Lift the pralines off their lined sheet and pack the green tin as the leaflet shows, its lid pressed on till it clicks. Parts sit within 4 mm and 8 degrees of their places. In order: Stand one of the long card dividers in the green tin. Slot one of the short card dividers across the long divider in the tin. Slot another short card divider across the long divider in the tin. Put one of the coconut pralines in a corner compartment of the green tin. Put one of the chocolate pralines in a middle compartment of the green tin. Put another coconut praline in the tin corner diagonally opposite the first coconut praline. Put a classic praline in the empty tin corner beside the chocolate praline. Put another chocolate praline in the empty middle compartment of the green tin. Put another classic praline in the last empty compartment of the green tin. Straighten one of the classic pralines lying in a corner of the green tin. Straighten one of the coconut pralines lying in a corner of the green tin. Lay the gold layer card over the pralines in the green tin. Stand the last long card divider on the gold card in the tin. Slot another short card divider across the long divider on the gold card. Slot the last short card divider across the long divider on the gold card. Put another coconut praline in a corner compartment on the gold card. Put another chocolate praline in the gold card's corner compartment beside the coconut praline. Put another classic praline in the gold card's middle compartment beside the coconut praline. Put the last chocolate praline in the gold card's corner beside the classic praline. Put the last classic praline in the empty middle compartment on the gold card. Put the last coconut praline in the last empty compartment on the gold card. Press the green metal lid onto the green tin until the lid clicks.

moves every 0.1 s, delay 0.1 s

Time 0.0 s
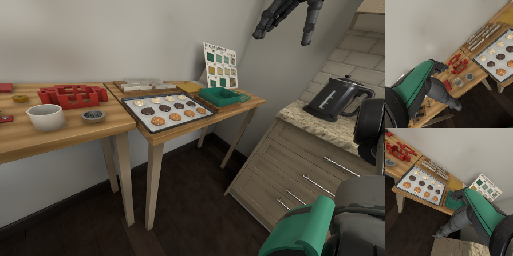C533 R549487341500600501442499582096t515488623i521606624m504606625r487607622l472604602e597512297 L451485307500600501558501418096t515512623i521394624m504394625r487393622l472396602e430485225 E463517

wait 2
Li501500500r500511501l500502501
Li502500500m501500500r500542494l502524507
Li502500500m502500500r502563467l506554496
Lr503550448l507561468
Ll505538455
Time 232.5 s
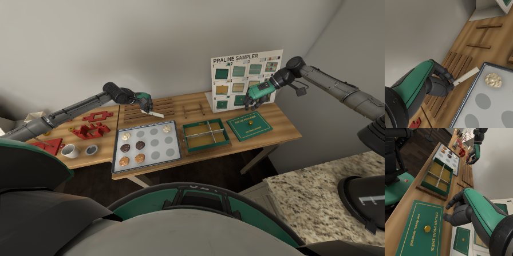C556 R568614355500600500400500495004t515534625i516561626m506544574r490540566l479539559e599551279 L445628362500600499461500408000t515461624i524448625m505448625r490458557l478459552e387564272 E508556

L541499484499518499500r500499499
L540499484500519499500
L541500484500519499500
L541500484499518499500
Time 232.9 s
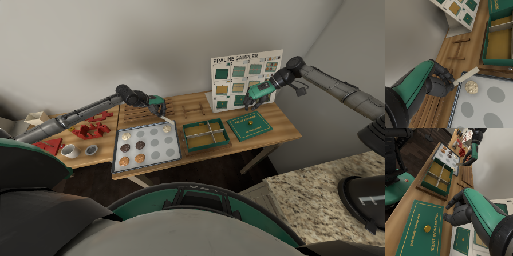C556 R568614355500600500400500495004t515534625i516561626m506544574r490540566l479539559e599551279 L461627356501600499440500420000t515461624i524448625m505448625r490457556l478459551e389566274 E508556

L541500483499518499500
L541499484500518499500
L541499484500518499500
L540500483499519500500
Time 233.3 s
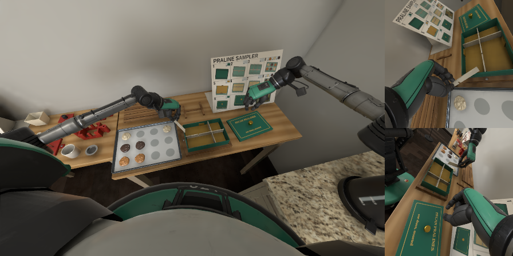C556 R568614355500600500400500495004t515534625i516561626m506544574r490540566l479539559e599551279 L479628349501600498420500439000t515461624i524448625m505448625r490457556l478459551e395570279 E508556

L540499484499519500500
L540499485500518499500e521505515
L539500485500517499500
L533500487499515499500
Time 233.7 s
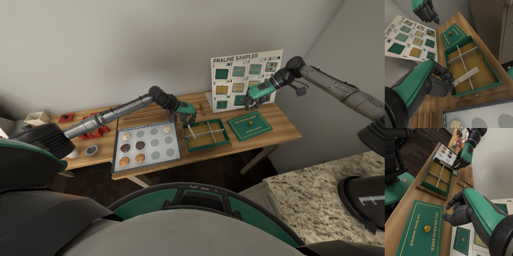C556 R568614355500600500400500495004t515534625i516561626m506544574r490540566l479539559e599551279 L496628342500600497407499464000t515461624i524448625m505448625r490457556l478459551e405574285 E508556

L525499490499511499500t500485494i498509496
L515499493500506499500
L506499497
L501500499500501500500
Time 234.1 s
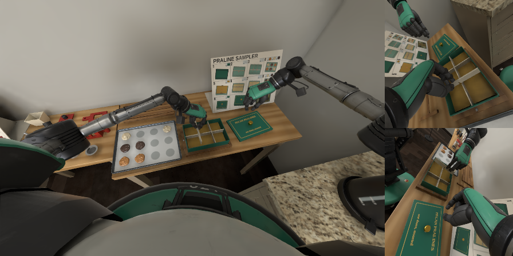C556 R568615355500600500400500495004t515534625i516561626m506544574r490540566l479539559e599551279 L506628338501600497403500478000t515461624i524449625m505448625r490457556l478459551e412576289 E508556

hold
hold
hold
L499501499501497496500
L499502498501496494500
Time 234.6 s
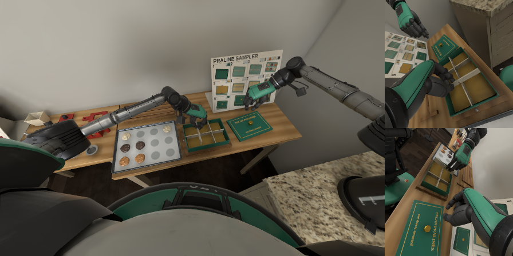C556 R568615355500600500400500495004t515534625i516561626m506544574r490540566l479539559e599551279 L506628338501600497402500478000t515462624i525449625m505448625r490457556l478459551e412576289 E508556

L499504498501497495500
L500505500500499498500
L500505502
L500504504
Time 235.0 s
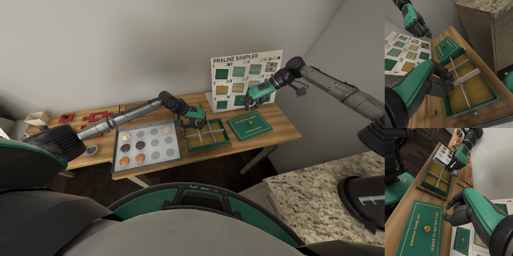C556 R568614355500600500400500495004t515534625i516561626m506544574r490540566l479539559e600551279 L506629338507600498404506474000t515462624i525449625m505448625r490457556l478459551e410577287 E508556

L500504502503500501500
L500505499506500501500
L500507497505500501500
L501507498503500501500
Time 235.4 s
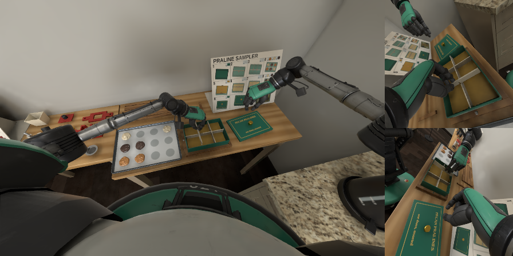C556 R568615355500600500400500495004t515534625i516561626m506544574r490540566l479539559e599551279 L506631339506600502403506475000t515462624i525449625m505448625r490457556l478459551e410578286 E508556

L500505499
L499503499
L500502500
L502502500
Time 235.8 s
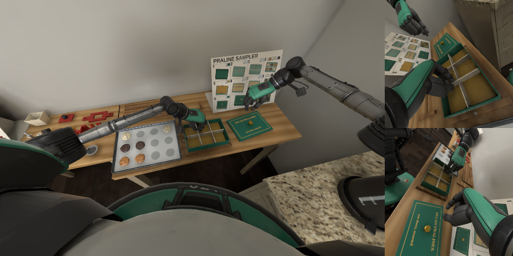C556 R568615355500600500400500495004t515534625i516561626m506544574r490540566l479539559e599551279 L506634338505600504403506475000t515462624i525449625m505448625r490457556l478459551e410578285 E508556

L501503500
L499504499
L499505499
L499506500
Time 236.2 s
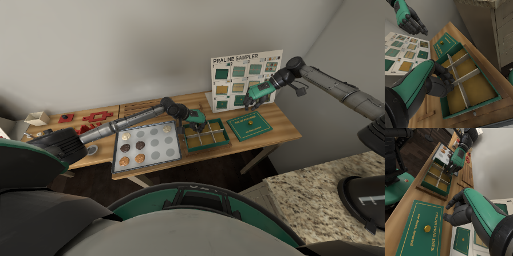C556 R568615355500600500400500495004t515534625i516561626m506544574r490540566l479539559e599551279 L506635338505600504403506475000t515462624i525449625m505448625r490457556l478459551e411579285 E508556

hold
hold
L500500499
hold
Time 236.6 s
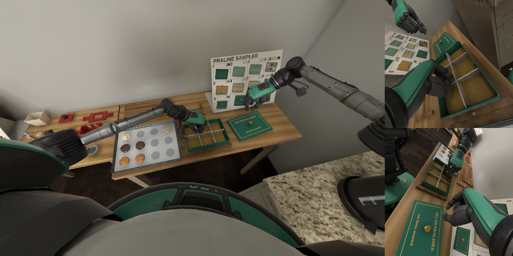C556 R568615355500600500400500495004t515534625i516561626m506544574r490540566l479539559e599551279 L506637338505600504403506475000t515462624i525449625m505448625r490457556l478459551e411579285 E508556

hold
hold
Lt500492497i498504498m500504498
Lt499500500i500501500m500501500
Lt500501500i500499500m500499500
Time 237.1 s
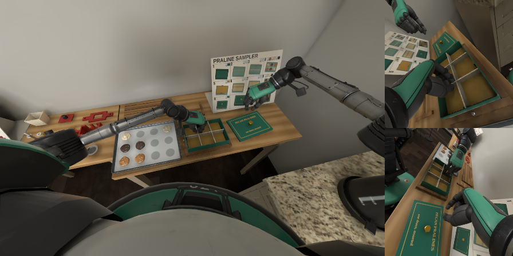C556 R568615355500600500400500495004t515534625i516561626m506544574r490540566l479539559e599551279 L506637338505600504403506475000t514462624i524449625m505448625r490457556l478459551e411579285 E508556

Lt500501500i500498500m500498500
Lt500502500i500498500m500498500
Lt500502500i500497500m500497500
Lt500506500i500492500m500493500r500500503l500501501
Lt501504500m501493500r500501504l501502505
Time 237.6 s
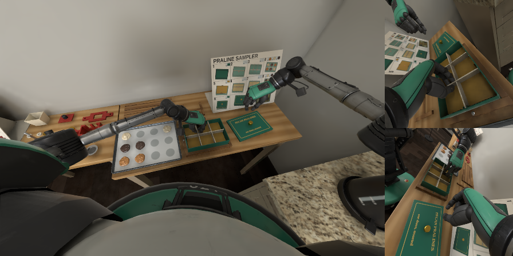C556 R568615355500600500400500495004t515534625i516561626m506544574r490540566l479539559e599551279 L506637338505600504403506475005t514465624i525445625m505445625r490457556l478459551e411579285 E508556

Lr500502507l500501504
Ll500501503
Li499499500r500499503l500500502
Lr500500502
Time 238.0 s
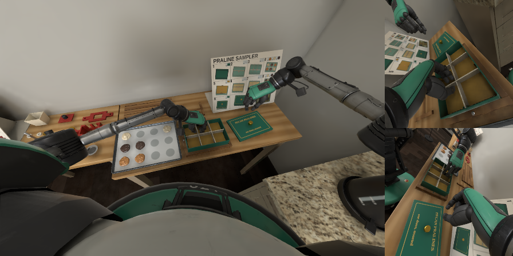C556 R568615355500600500400500495004t515534625i516561626m506544574r490540566l479539559e599551279 L506637338505600504403506475015t515469624i524439625m506438625r490459563l478460556e411579285 E508556

Lr500500502l501500502
hold
L500496500r500500502l500500502
L500489500r500501501
L500484500l500500501
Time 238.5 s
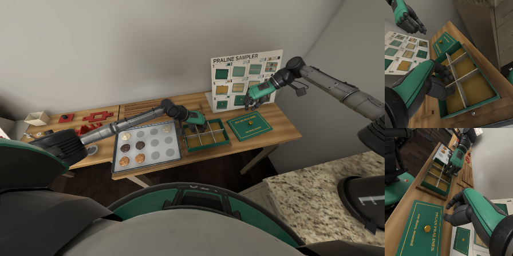C556 R568615355500600500400500495004t515534625i516561626m506544574r490540566l479539559e599551279 L506636338505600504403506475015t515469624i523438625m506438625r490459566l478461559e410579285 E508556

L500484500
L500488500
hold
hold
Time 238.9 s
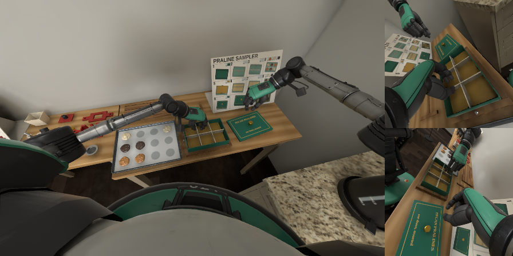C556 R568615355500600500400500495004t515534625i516561626m506544574r490540566l479539559e599551279 L506630338505600504403506475015t515469624i523438625m506438625r490460566l478461559e410578286 E508556

hold
Lt500501500i500497501
Lt499510502i499487503m500507494
Lt500525503i498472503m499518476
Lt500536500i495464499m500517461
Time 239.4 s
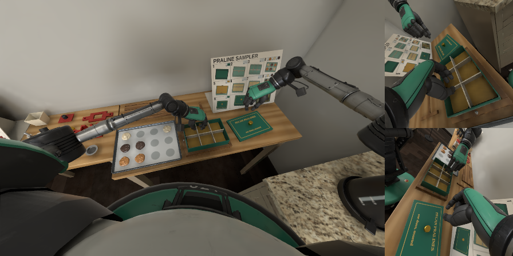C556 R568615355500600500400500495004t515534625i516561626m506544574r490540566l479539559e599551279 L506630338505600504403506475019t515471625i523434626m506440624r490460566l478461559e410578286 E508556

Lt501533497i495471496m500509464
Li494484496m501500476
Lm501500488
Lt500503499
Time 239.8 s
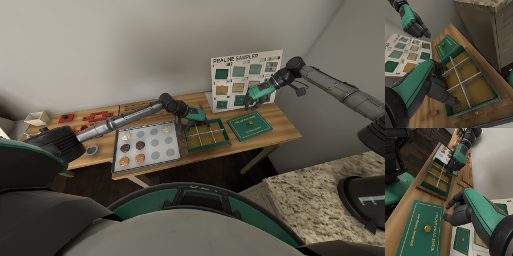C556 R568615355500600500400500495004t515534625i516561626m506544574r490540566l479539559e599551279 L506630338505600504403506475068t515509624i518396625m506457580r490460566l478461559e410578286 E508556

Lm500500497
hold
R499500499500501500500t500496500i499504500 L497500501500499500500t500491501i500504501
R495501496500505500500t500490500i499510500 L490500503500495500500t500485501i500510501
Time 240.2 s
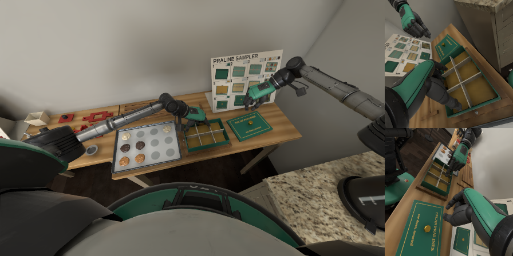C556 R568615355500600500400500496004t515533625i516561626m506544574r490540566l479539559e599551279 L506630338505600504403506475070t515512623i515396624m506456574r490460566l478461559e410578286 E508556

R490502493500509500500t500485500i499515500 L481501505500491500500t500485499i500512500
R485502490500513500500t500483500i499517500 L472502506499487501500t500488494
R482502488500516500500t500486500i500514500 L466502507498485501500t500492491i500509490
R481503487500517500500i500508500 L464502508498484501500t499497494i499505492
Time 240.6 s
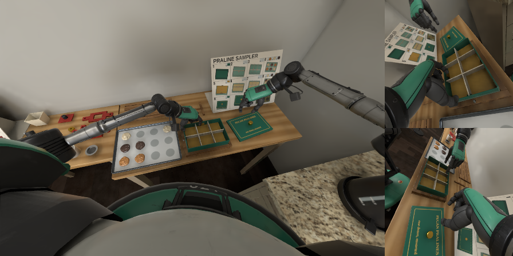C556 R562616351501600500401501514033t515515625i515581626m506544574r490540566l479539559e606552272 L494631341504600504410505457042t516492619i515412623m506456574r490460566l478461559e402576281 E508556

R481503487501517500500i500503500 L463503509499483501500t499497493i499504492
R481504487500517501500 L464505509499483501500t500497497i500502498
R481504487500517501500 L465507509499483501500t500488497i501511499m500500499r500499498l501500499
R482503488500517501500i500499500 L467511509499483501500t500498498i500502497m500500501r500499500l501500500
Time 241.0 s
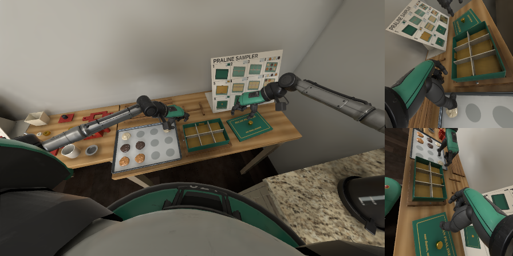C556 R555617346501600500407501536038t515511625i515584626m506544574r490540566l479539559e611552266 L481633345502600503422504438036t515488613i515417616m506456574r490460566l478461559e396574276 E508556

R483503489500515501500e507494493 L470515508499483501500t501493497i501507498m500500499r500500499l501500499
R487502492500511500500 L474519507499484501500t501489496i501511497m500500497r500500497l500500497
R492500495500507500500 L478520505499486502500t500504500i500496499m500500501r500500501l500500501
R497500497 L485517504499489501500i499492498m500500502r500500502
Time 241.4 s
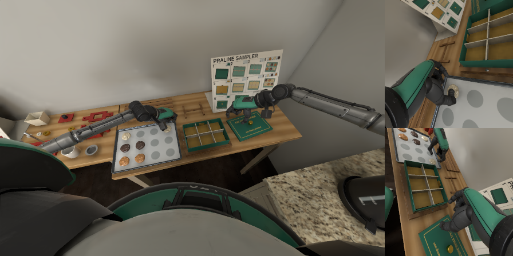C556 R549618342500600500416501554038t515511625i515583626m506544574r490540566l479539559e614550263 L468640348501600501439501421019t516477610i516429613m506456572r490460563l479460557e393573271 E508556

L491512502499493501500r500500502l500500502e500501498
R500500500500500500500 L496505501500497501500t500504500
hold
hold
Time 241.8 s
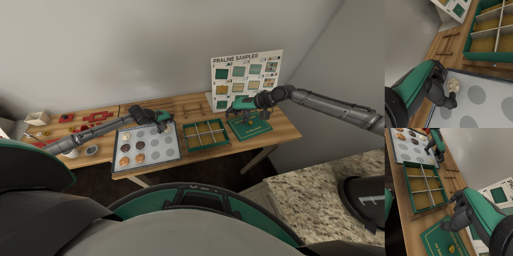C556 R548618342500600500417500556038t515511625i515583626m506544574r490540566l479539559e614550262 L464644349500600500447500415035t515487611i515419612m506456574r490460566l479461559e393574270 E508556

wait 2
L499510502
L498519503
L498520503
L500516501
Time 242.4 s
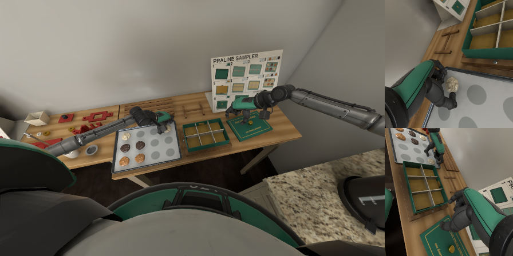C556 R548618342500600500417500555038t515511625i515583626m506544574r490540566l479539559e614550262 L464648350500600500446500416035t515487611i515419612m506456574r490460566l479461559e394576270 E508556

L500509500
hold
hold
Li500500501
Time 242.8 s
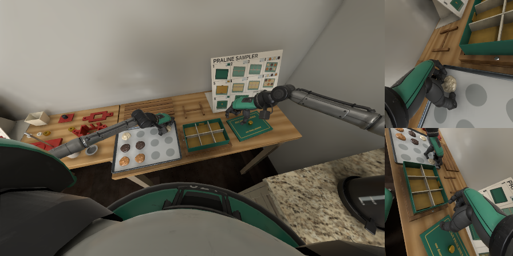C556 R548618342500600500417500555038t515511625i515583626m506544574r490540566l479539559e614550263 L464651350500600500446500416035t515487611i515419611m506456575r490460566l479461559e395577271 E508556

hold
hold
L499504499t501495496i501505496
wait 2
L500501500t500496499i500503500
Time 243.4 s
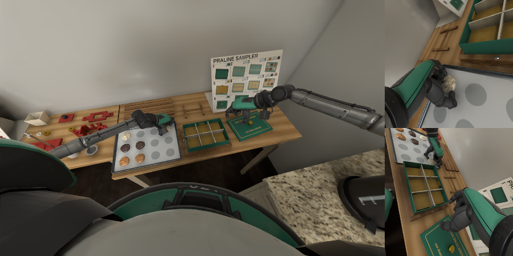C556 R548618342500600500417500555038t515511625i515583626m506544574r490540566l479539559e614550262 L464652350500600500446500416029t516484608i516423608m506456575r490460566l479461559e395577270 E508556

Lt501495499i501505500
hold
Lt500499499i500502499m500500499
Lt499498499i500503499m500500497r500500498l500500498
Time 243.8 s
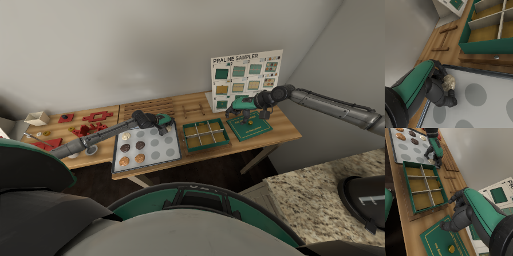C556 R548618342500600500417500555038t515511625i515583626m506544574r490540566l479539559e614550262 L464652350500600500446500416026t517481607i516425608m506456574r490460566l479461559e396578270 E508556

Lr500500497
L500501500t500497499m500500497r500500497l501500497
Lm500500497r500500497
Lm500500497r500500497l501499498
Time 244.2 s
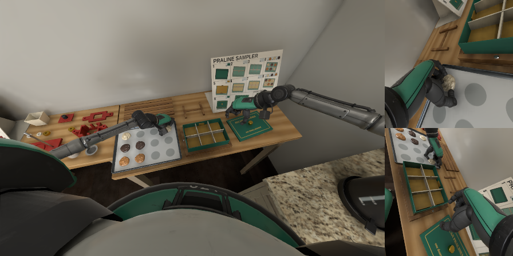C556 R548618342500600500417500555038t515511625i515583626m506544574r490540566l479539559e614550262 L464653350500600500446500416026t516481607i516425607m506456571r490460563l479461557e396578270 E508556

R500500500 L500501500
Lm500500497r500499498l500499498
hold
hold
hold
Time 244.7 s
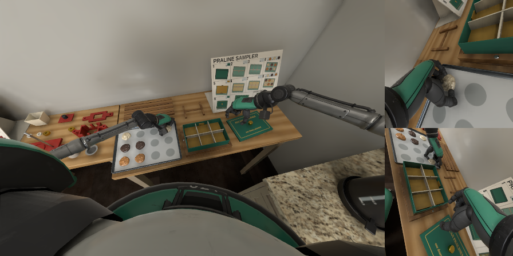C556 R548618342500600500417500555038t515511625i515583626m506544574r490540566l479539559e614550262 L464653350500600500446500416026t517481607i516425607m506456566r490459560l479459554e396578270 E508556

hold
L500499500
L500496500
L500492500
L500489500
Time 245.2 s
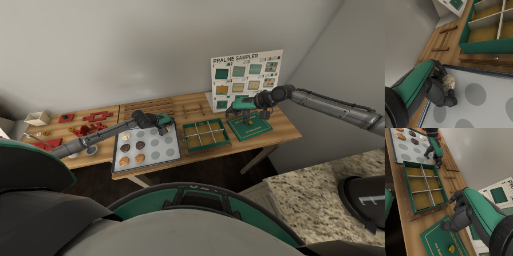C556 R548619342500600500417500555038t515511625i515583626m506544574r490540566l479539559e614550262 L464652350500600500446500416025t517481606i516425608m506456566r490459560l479459554e395577270 E508556

L500487500
L500484500
L500486500
L501492501
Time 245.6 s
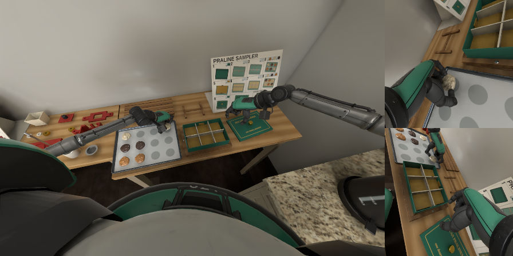C556 R548618342500600500417500555038t515511625i515583626m506544574r490540566l479539559e614550262 L464646350500600500446500416025t517481606i516425608m506456566r490459560l479459554e394575270 E508556

hold
L500500500
hold
R499500500 L503496498
R499502501500501500500 L510489496
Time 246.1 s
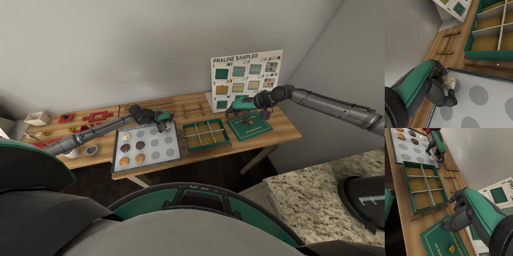C556 R548619342500600500417500555038t515511625i515583626m506544574r490540566l479539559e614550262 L464645350500600500446500416025t517481606i516425608m506456566r490459560l479459554e393575270 E508556

R499502501 L519481493
L529476489500501500500
R500500500 L536477486500502500500
L541482484t499498500i501504499r499499499
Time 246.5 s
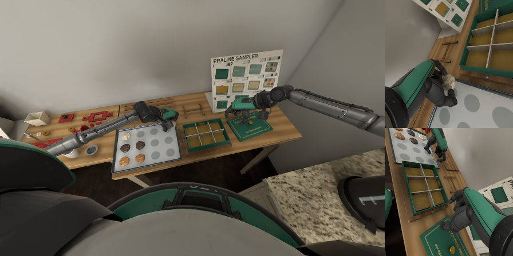C556 R548619342500600500417500556038t515511625i515583626m506544574r490540566l479539559e614550263 L474636346500600501446500416025t517481606i516425608m506456566r490459560l479459554e395576271 E508556

L544489483499502500500
L546494483
L545498483500501500500
L543499483500501499500e527514507
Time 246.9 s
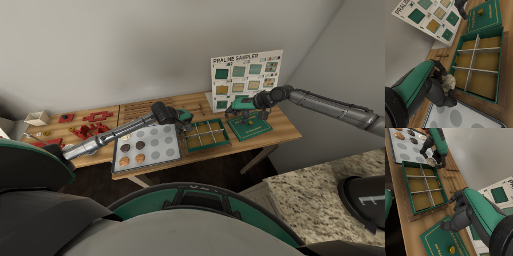C556 R548619342500600500417500556038t515511625i515583626m506544574r490540566l479539559e614550263 L493632339500600500444500417026t516481607i517425608m506456566r490458559l479459554e404582274 E508556

L536501486500502499500
L525503491
L513504494
L505502497
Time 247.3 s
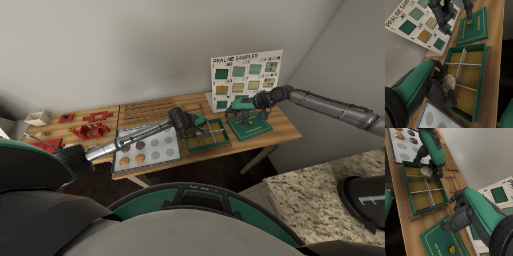C556 R548619342500600500417500556038t515511625i515583626m506544574r490540566l479539559e614550263 L506633334501600500442500418026t516481607i517425608m506456566r490458559l479459554e414588277 E508556

hold
hold
hold
hold
L500506500
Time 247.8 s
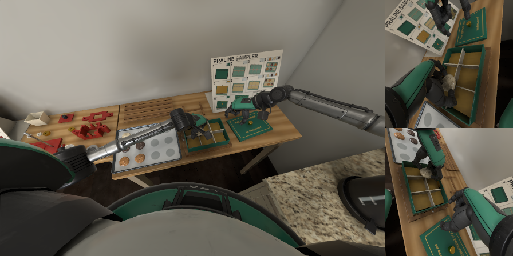C556 R548619342500600500417500556038t515511625i515583626m506544574r490540566l479539559e614550263 L507633333501600500442500418026t516481607i517425608m506456566r490458559l479459554e415588276 E508556

L500512501500500501500
L500513501
L500510500
L500506499
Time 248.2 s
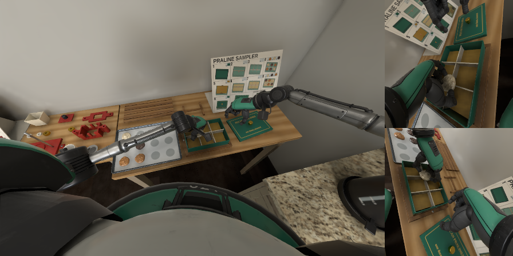C556 R548619342500600500417500556038t515511625i515583626m506544574r490540566l479539559e614550263 L507638333500600500442500418026t516481607i517425608m506456566r490458559l479459554e416589276 E508556

L500502500
L500500500
hold
Li500503499
Lt500499500i500501500
Lt500501500i500499500
Lt499502500
Lt500502500i500498500
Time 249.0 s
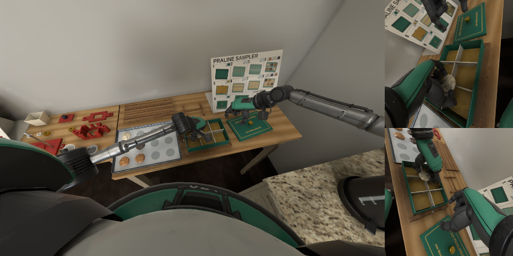C556 R548619342500600500417500556038t515511625i515583626m506544574r490540566l479539559e614550263 L507639333500600500442500418027t516482607i517424607m506456566r490458559l479459554e416589276 E508556

Lt500503501i500497500
Lt499504504i499494505m500500501r500500501l500500501
Li499496505m500500504r500500502
Lt500502503m500500506l500500503
Lm500500505r500500502l500500502
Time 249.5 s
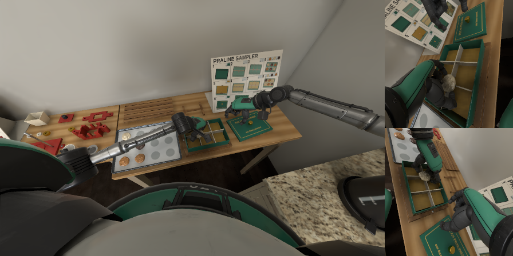C556 R548619342500600500417500556038t515511625i515583626m506544574r490540566l479539559e614550263 L507639333500600500442500418034t515487610i516419612m506456568r490458560l478459554e416589275 E508556

Lm500500504r500500502
Lr500500502l500500502
R498500499500500501500 L499498500r500500502
R489502497 L496489499r500500502
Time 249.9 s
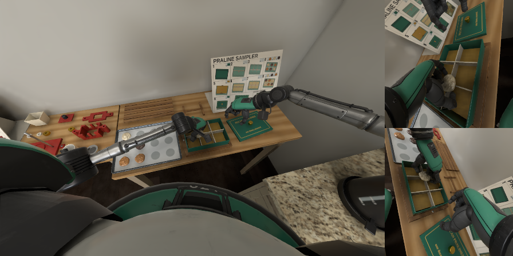C556 R548619342500600500417500556038t515511625i515583626m506544574r490540566l479539559e614550263 L507639333500600500442500418034t515487611i516419612m506456574r490458562l478459557e416589275 E508556

R477504495498500502500 L489480499r500500502l501501501
R463506492497500503500 L472482497
R453508490496500504500 L456490494500499500500r500501501
R449508490495500504500 L447497492r500501501l500501501
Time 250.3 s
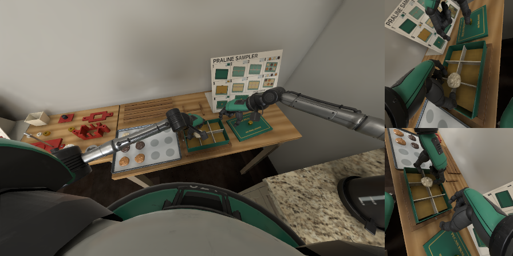C556 R538621340497600497417499556038t515511625i515583626m506544574r490540566l479539559e611552266 L501633333500600500442500418034t515487611i516419612m506456574r490459565l478460559e410586275 E508556

R452507490496500504500e481509518 L445499491500499500500
R463506491497500503500e485506514 L445500492
R474504494498500503500e489505509 L446500492500499500500l501500500
R487502497 L446500492
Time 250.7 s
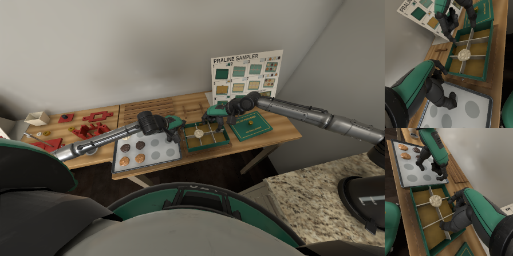C556 R518624335491599490417498556038t515511625i515583626m506544574r490540566l479539559e603557274 L475632329500600501444501417034t515487611i516419612m506456574r490460566l478461560e387570263 E508556

L446501492499499500500
L447505492
L448510493500499501500
R500500500 L451518493500498501500
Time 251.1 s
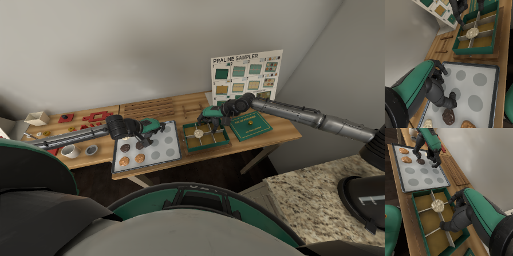C556 R515625335490599490417497556038t515511625i515583626m506544574r490540566l479539559e602557274 L454633326500600500445501417034t515487611i516419612m506456574r490460566l479461559e377554258 E508556

L456524493
L466522495
L477516497
L489509498500499500500
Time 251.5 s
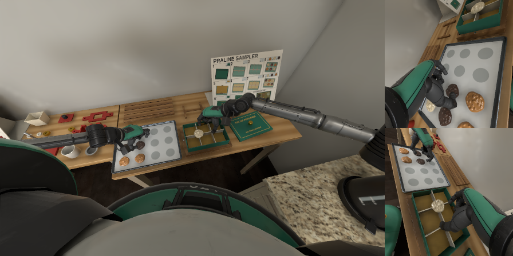C556 R515625335490599490417497556038t515511625i515583626m506544574r490540566l479539559e602557274 L435642323500600501446500416034t515487611i516419612m506456574r490460566l479461559e373542256 E508556

hold
hold
hold
hold
